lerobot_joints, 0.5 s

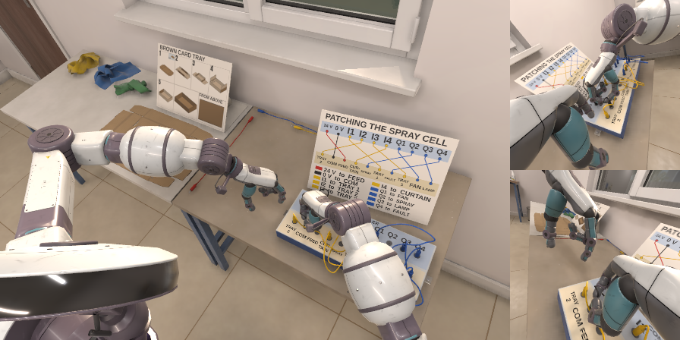R joints 62 36 -43 111 61 -66 9, 653 -16 85, -14 24 -96, 71 70 7, 0, tips 24 45 134, 28 66 136, 9 55 79. L joints 108 59 -94 122 71 -45 25, 619 107 146, -10 -10 -99, -71 71 0, 49, tips 22 -11 153, 22 -105 154, 9 -54 93. Torso joints 422. Base. Camera 165 -299 1084, 46 43 -78, 54 -83 -14
{"right_j1.pos": 62.3, "right_j2.pos": 35.8, "right_j3.pos": -42.6, "right_j4.pos": 111.3, "right_j5.pos": 60.6, "right_j6.pos": -66.1, "right_j7.pos": 9.4, "right_grip.pos": 0, "right_thumb_x.pos": 24.1, "right_thumb_y.pos": 45.5, "right_thumb_z.pos": 133.9, "right_index_x.pos": 27.6, "right_index_y.pos": 65.7, "right_index_z.pos": 136.0, "right_middle_x.pos": 8.8, "right_middle_y.pos": 54.9, "right_middle_z.pos": 78.9, "left_j1.pos": 108.1, "left_j2.pos": 58.6, "left_j3.pos": -93.8, "left_j4.pos": 121.5, "left_j5.pos": 71.4, "left_j6.pos": -45.1, "left_j7.pos": 25.0, "left_grip.pos": 41, "left_thumb_x.pos": 21.8, "left_thumb_y.pos": -10.5, "left_thumb_z.pos": 152.9, "left_index_x.pos": 21.8, "left_index_y.pos": -105.3, "left_index_z.pos": 154.2, "left_middle_x.pos": 8.8, "left_middle_y.pos": -54.0, "left_middle_z.pos": 92.8, "t1.pos": 422.4, "forward.pos": 0.0, "left.pos": 0.0, "turn_left.pos": 0.0}

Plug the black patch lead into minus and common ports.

{"right_j1.pos": 61.9, "right_j2.pos": 35.9, "right_j3.pos": -42.7, "right_j4.pos": 111.2, "right_j5.pos": 60.4, "right_j6.pos": -65.5, "right_j7.pos": 9.0, "right_grip.pos": 1, "right_thumb_x.pos": 24.2, "right_thumb_y.pos": 51.1, "right_thumb_z.pos": 131.5, "right_index_x.pos": 28.6, "right_index_y.pos": 60.0, "right_index_z.pos": 132.6, "right_middle_x.pos": 8.8, "right_middle_y.pos": 54.9, "right_middle_z.pos": 78.8, "left_j1.pos": 108.2, "left_j2.pos": 58.5, "left_j3.pos": -93.8, "left_j4.pos": 121.4, "left_j5.pos": 71.4, "left_j6.pos": -45.1, "left_j7.pos": 25.0, "left_grip.pos": 41, "left_thumb_x.pos": 21.7, "left_thumb_y.pos": -10.5, "left_thumb_z.pos": 153.0, "left_index_x.pos": 21.4, "left_index_y.pos": -104.6, "left_index_z.pos": 153.8, "left_middle_x.pos": 8.9, "left_middle_y.pos": -54.0, "left_middle_z.pos": 92.9, "t1.pos": 422.2, "forward.pos": 0.0, "left.pos": 0.0, "turn_left.pos": 0.0}
